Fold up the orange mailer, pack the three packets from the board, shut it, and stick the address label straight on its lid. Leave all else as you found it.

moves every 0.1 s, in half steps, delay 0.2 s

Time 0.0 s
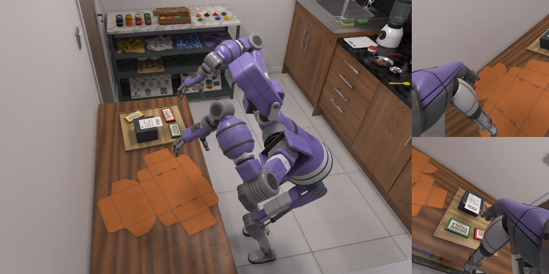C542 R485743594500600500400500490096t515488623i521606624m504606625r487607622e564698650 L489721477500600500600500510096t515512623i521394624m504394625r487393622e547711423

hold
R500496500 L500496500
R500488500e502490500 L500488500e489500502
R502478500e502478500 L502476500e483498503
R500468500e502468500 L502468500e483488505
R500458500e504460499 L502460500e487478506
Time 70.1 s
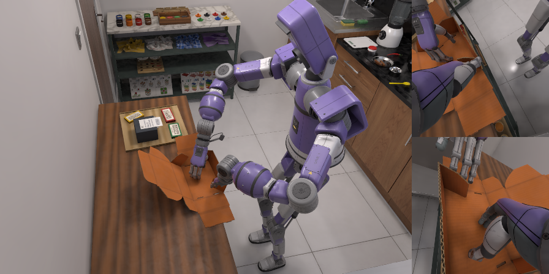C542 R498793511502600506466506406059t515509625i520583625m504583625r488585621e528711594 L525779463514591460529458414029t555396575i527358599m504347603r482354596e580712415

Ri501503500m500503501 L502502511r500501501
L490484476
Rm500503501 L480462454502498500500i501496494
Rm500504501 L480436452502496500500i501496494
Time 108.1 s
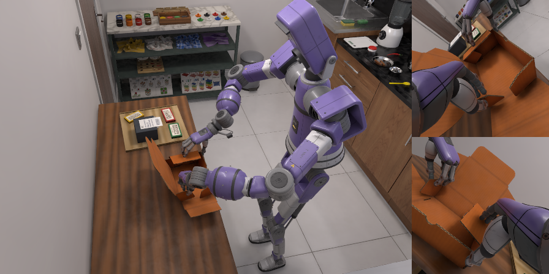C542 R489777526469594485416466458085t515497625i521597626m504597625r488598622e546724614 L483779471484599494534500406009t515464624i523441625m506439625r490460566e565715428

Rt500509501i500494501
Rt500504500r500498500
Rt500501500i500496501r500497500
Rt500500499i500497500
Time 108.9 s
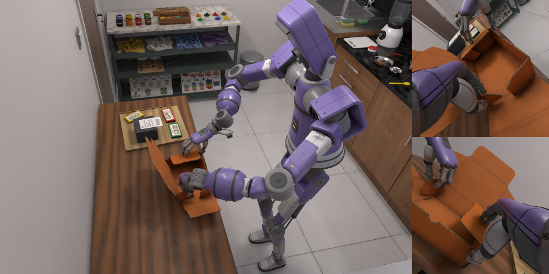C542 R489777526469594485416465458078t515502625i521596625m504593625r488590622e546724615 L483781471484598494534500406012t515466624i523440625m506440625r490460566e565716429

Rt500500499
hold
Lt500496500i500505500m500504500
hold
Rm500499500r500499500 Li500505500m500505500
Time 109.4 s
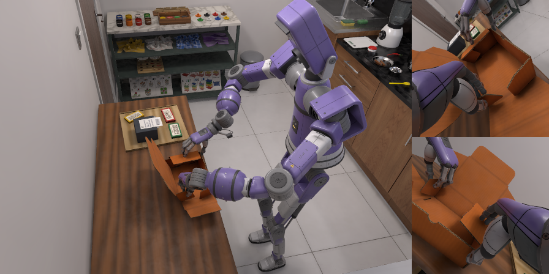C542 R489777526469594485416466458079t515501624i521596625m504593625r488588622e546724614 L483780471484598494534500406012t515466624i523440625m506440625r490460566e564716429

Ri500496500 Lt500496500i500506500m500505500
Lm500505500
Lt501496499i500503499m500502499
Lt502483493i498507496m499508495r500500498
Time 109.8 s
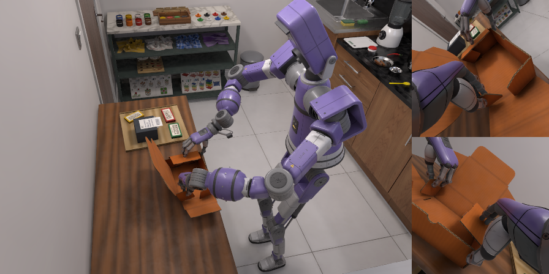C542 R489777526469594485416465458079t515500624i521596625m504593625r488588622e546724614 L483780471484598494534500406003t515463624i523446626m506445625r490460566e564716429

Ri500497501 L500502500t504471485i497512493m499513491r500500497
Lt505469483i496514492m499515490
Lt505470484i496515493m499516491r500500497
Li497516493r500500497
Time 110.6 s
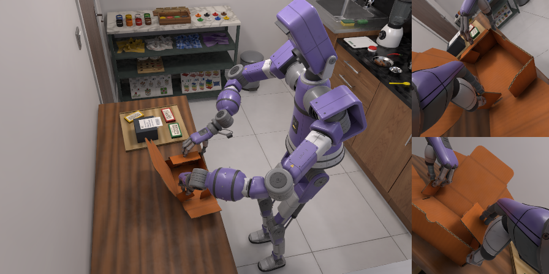C542 R489777526469594485416465458079t515500624i521597625m504592625r488587622e546724614 L483781471484599495534500406000t515459623i522448625m503447624r490459561e564716429

L505510517502494500500t503470485i497516493r500499498
L505514519505482497500e505502495
L503516515505472495500i496517492m502512493r500499498e507500493
L502518513507468495500e507502493
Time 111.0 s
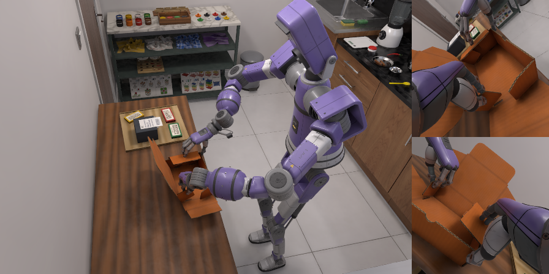C542 R489777526469594485416466458079t515500624i521596625m504592625r488587622e546724614 L483781473483598495535501406000t516459623i523447625m503448624r490459558e565716429

L501520514507466495500e509504496
L501522514505466495500t501469484r500499499
L501522514505466493500
L502524513507468493500
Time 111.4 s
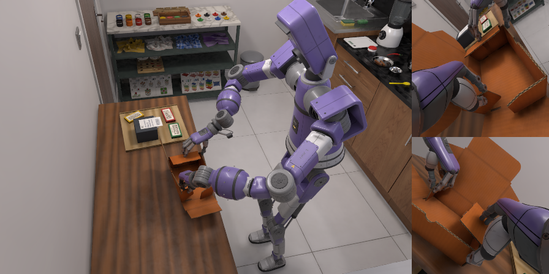C542 R489777526469594485416466458078t515501624i521596625m504592625r488587622e546724614 L484783476487599496555504417000t517460624i528448625m502450622r490458556e566716428

R496502499 L500524512507472495500
R492502501500498500500 L502522509503484494500i491517491
R486502501 Lt504468484i492514493
R479500502500496498500
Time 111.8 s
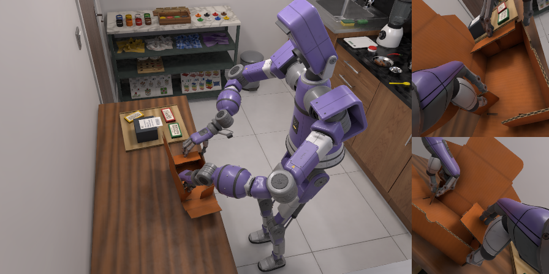C542 R489777526469594485416466458078t515501624i521596625m504592625r488587622e546724614 L483784478489599497573506432000t516461624i528448625m502450622r490457555e566717428

R482500501 Lt505469484i495516492
R488500500500498500500
hold
hold
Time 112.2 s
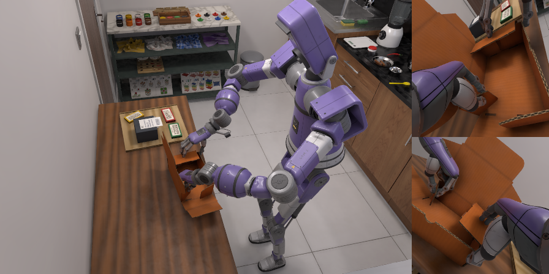C542 R487777526470594484417466456078t515500624i521594625m504592625r488587622e545723614 L483784479490599497574506433000t514460623i524447626m502449623r490458555e566717428

R496508499500496500500
R496514499500494500500
R494518499500494498500
R494522497500496498500e495498495
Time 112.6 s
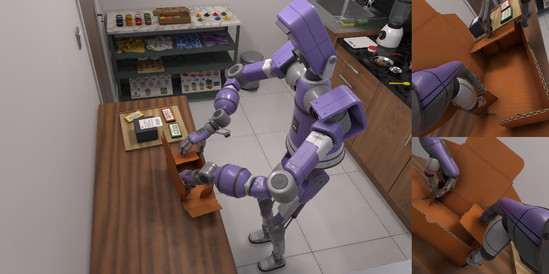C542 R487777526470594484417466456078t515500624i521594625m504592625r488587622e545723614 L483785479490599497574506433000t514459623i523446626m502449623r490458555e566717428

R495524495
R495526493 L502518500
R496526491
R496528491
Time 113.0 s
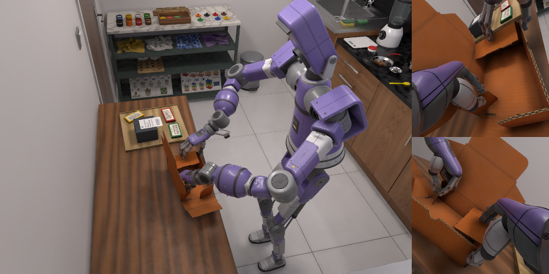C542 R486780525469593482419464453079t515500624i521593626m504593624r488588621e545723614 L483785479490599497574506433000t514459623i523446626m502449623r490458555e566717428

hold
hold
hold
L496504499500500500500
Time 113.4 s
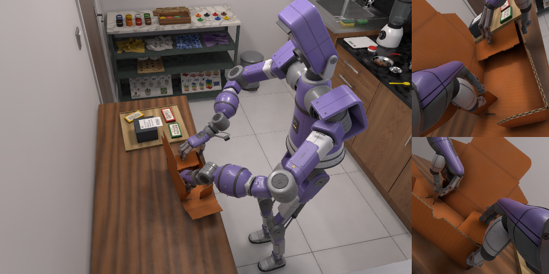C542 R486781524468593482420463453080t514498624i521593626m504593625r487593621e545725612 L484785479490599497574506433000t514459623i523446626m502449623r490458555e566717428

hold
hold
L496504499
hold
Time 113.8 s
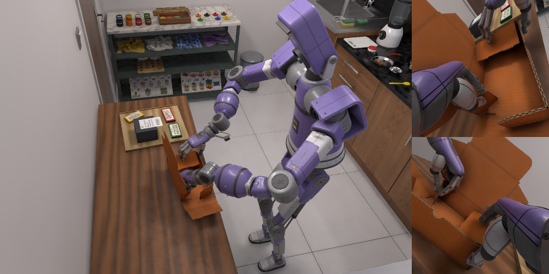C542 R486781524467593482420463453080t514498624i521593626m504593625r487593620e545725612 L483784479489599496574506433000t514459623i523446626m502449623r490458555e567717428

L496502499500500500500
hold
hold
hold
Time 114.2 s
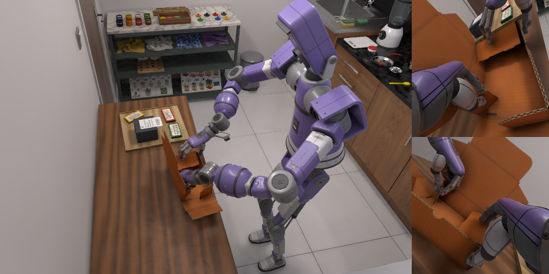C542 R486781523467593482420463453080t514498624i521593626m504593625r487593620e545725612 L483784478488599496574506433000t514459623i523446626m501449623r490457555e567717428

R498524500 Lt503476489i497514494
R498528500 Lt501490497i499506498m502504498
Lt500501500i500499500m500499500
L500508502t500501500i500499500
L507518507501500496500t500501500i500498500m499498500
L514528513501498496500t500501500i500498500m499498500
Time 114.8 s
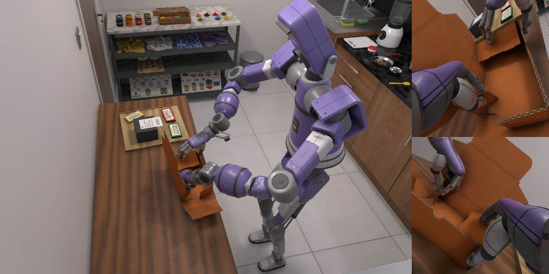C542 R486781523467593482420462453080t514498624i521593626m504593625r487593620e545725612 L483784478488599496574506433000t514461624i524446626m502448624r490457555e567717428

L510530512501498496500t501505500i500493500m500494501r500501503
L502526509499500496500t501513500i500488500m501487501r500501505
L499524504499500496500t501516500i500486499m502483501r500501505
L500528502499500494500i500490500m504488501r500501505
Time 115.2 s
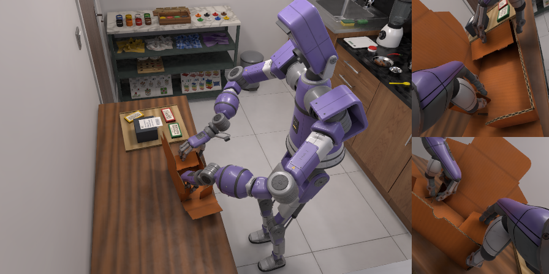C542 R486781523467593482420462453080t514498624i521593626m504593625r487593620e545725612 L486789481491600497575505434005t514463624i524442626m501444624r490458556e567719429

L500532500499500492500t500505501r500503506
R498526500 L500534500499500492500i500498500m503499500r500501511
L498522502r500501509
hold
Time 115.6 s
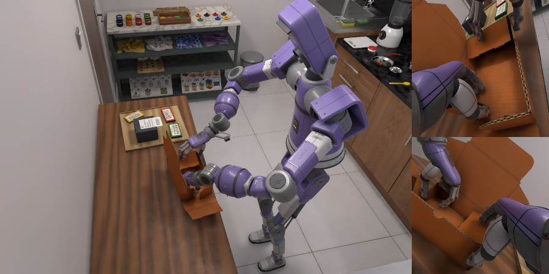C542 R486781523467593482420462453080t514498624i521593626m504593625r487593620e545725612 L487792482494600495575501433037t514480624i524429626m504429625r490459561e566720431

Lt501496499r500500501
Lt502495499
R500524500502498488500 Li500498500
R508520501505494485500 Lt502494500i500498501
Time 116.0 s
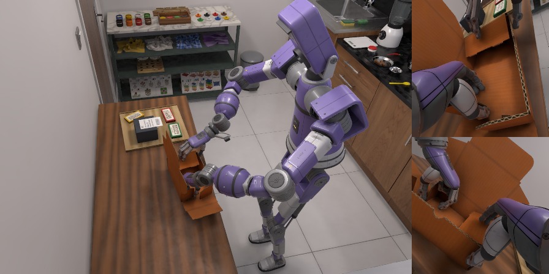C542 R486781523466592482420462453080t514498624i521593626m504594625r487593620e545725612 L486793482496600495575500434037t514481625i524429625m506429625r490460567e565721432

R516514503508488479500 Lt502496500r499500500
R520508502510484477500t500498501i500503500m500502500r501502501 Lt502492499i500501500m500502499r500500499
R522504502510482477500t500496500i500504500m500503500 Lt502487498i500503500m500504499r500500497
R518504503512476478500m500503500r502498502 Lm500504499
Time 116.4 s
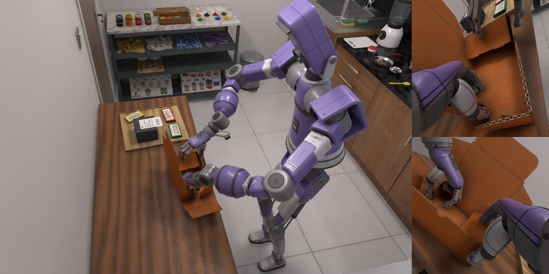C542 R488781524473595484421468447078t515501624i521593626m504594625r487598620e544723613 L486793482496600496575500434038t514482625i524430625m506429625r490460566e565721432

R508500503514470480500r501496502 Lr500500497
R497496504513468484500 Lt501492499r500500497
R493498503511468486500m500499500r500495501 Lt501494499r500500497
R489500504511468486500 Lt501496500i500499500m500499501r500500497
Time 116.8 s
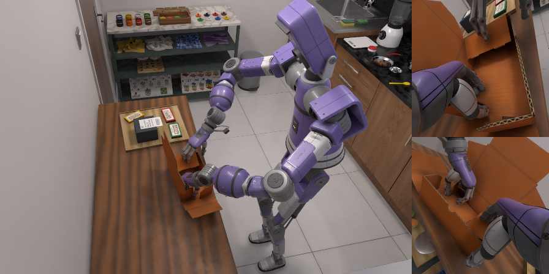C542 R491781524487598489429483431086t515497624i521597626m504598625r488600622e539714614 L486793482496600496575500433031t515478624i524432625m506433624r490459564e565721432

R487500504510466488500r500496500 Lt501497500r500500497
R485502505510466492500 Lt501498500r500500499
R482504509507464495500 Lm500499500r500501500
R478504510507464495500e479468472 Lt500499500i500499501r500501501
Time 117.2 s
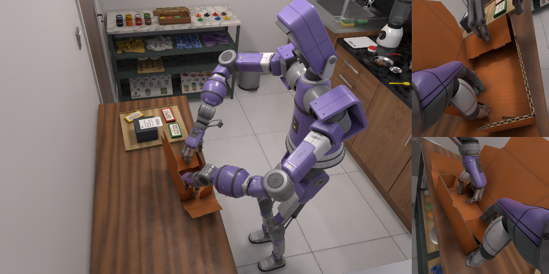C542 R490780525496600494447493415085t515497624i521597626m504597625r488596622e532702610 L486793482496600496575500433031t515477624i524431625m506432625r490458561e565721432

R476502510507466497500r499500500e491504482 Lr500501502
R480504507505464495500e498528487
R483504505505464495500r498500500 Lr500501502
R489504502503478496500r498500500 Lt501499500i500498500r500501502
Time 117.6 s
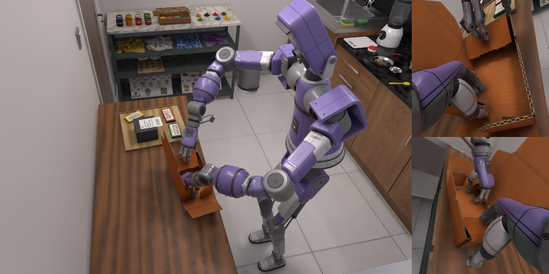C542 R485780528498600498470498405085t515497624i521597626m504597625r489596622e527695605 L486793482496600496575500433032t515478624i524432625m506431625r490459562e565721432

Rr498501500
Rr499501500
hold
R498504500502498500500t500504500i500498500m500497500r500497500 L503516494
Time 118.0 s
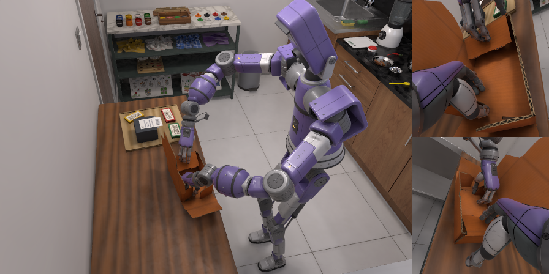C542 R483780528500600500483500401085t515497624i521597626m504597625r487597621e527700603 L486793482496600496575500433032t515478624i523432625m506431625r490459563e565721432

R490506498502484500500t500510500i500492500m500491500r501491500
R482510499500470498500t500513500i500489500m500487500r501488500 Lr500501501
R478512498500464498500t500513500i500489500m500488500r500487500
R478510498500464500500t500512500i500489500m500501500r500500501
R480512496502466500500t500511500i500489500m500504500r500504500
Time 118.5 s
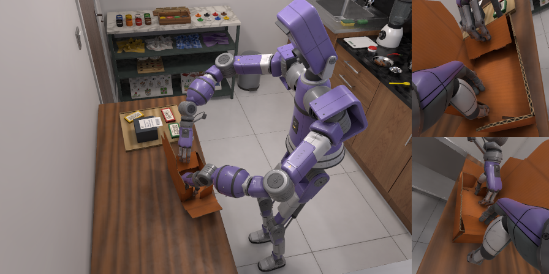C542 R482781528500600500494500400070t515505624i521590626m504591625r487591621e527702600 L486793482496600496575500433032t515477624i523431625m506431625r490459563e565721432

R482514497502470500500t500504500i500493500m500501500r499500500
R484516497502476500500t501502500i499498500m500494500r500500499
R486518497502482500500r500499500
R488518498502484500500t500501500r500499500
